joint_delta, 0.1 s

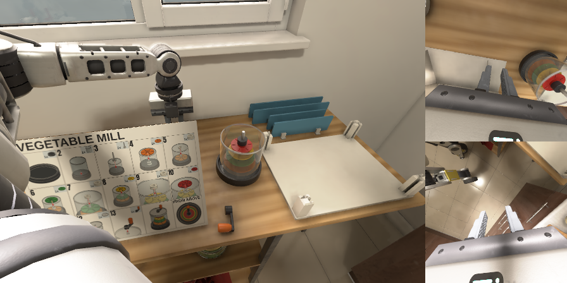R joints 103 64 -80 121 -74 105 -30, 349 -250 1137, 0 0 -100, 100 0 0, 41. L joints 91 71 -101 97 89 -80 -112, 430 395 970, 0 0 -100, 67 -74 0, 22. Torso joints 476. Base. Head 34 43. Camera 109 46 1354, 61 41 -68, 56 -83 0

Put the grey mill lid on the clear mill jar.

L487570504509493507600500 B500500500 E500500
